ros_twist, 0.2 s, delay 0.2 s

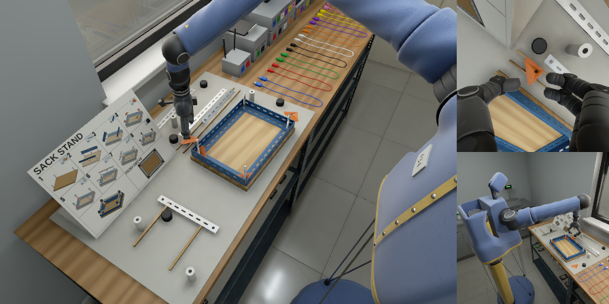R 838 -312 82, 0 0 -100, 41 -91 0, 42, tips 0 -33 159, 15 32 160, -15 31 160. Base. Camera 369 443 987, 24 -59 -77, -94 -35 -2

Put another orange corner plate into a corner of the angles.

twist: {linear: {x: 0.001, y: 0.000, z: -0.004}, angular: {x: 0.00, y: 0.00, z: 0.00}}
gripper: {position: 0.042}
thumb: {thumb_x: 0.000, thumb_y: 0.000, thumb_z: 0.000}
index: {index_x: 0.000, index_y: 0.000, index_z: 0.000}
middle: {middle_x: 0.000, middle_y: 0.000, middle_z: 0.000}
cmd_vel: {linear: {x: 0.000, y: 0.000}, angular: {z: 0.00}}
